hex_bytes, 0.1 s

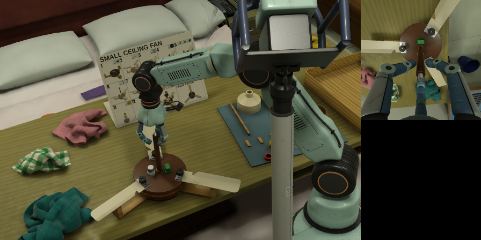R -142 1065 1148, 1 100 0, -28 0 -96, 26, tips 0 -20 146, 18 11 147, -18 11 147. Base. Camera 1290, -4 65 76, 100 6 0

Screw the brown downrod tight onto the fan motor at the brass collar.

800800800803803543D15800800800800800800800800800800800800
